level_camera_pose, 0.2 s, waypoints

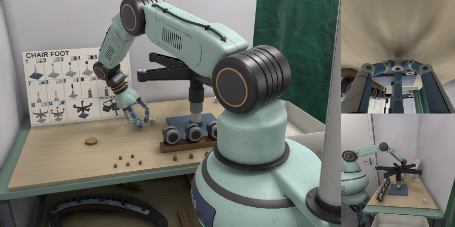R -122 535 1147, 45 89 4, 37 -23 90, 16, tips 0 -18 146, 13 8 146, -13 7 145. Base. Camera 581, -1 40 92, 100 2 0
R470634537545589504537477590016t500500500i500500500m500500500 B500500500

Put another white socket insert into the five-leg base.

R470626538545589505535478591001t500503499i496496498m502499499
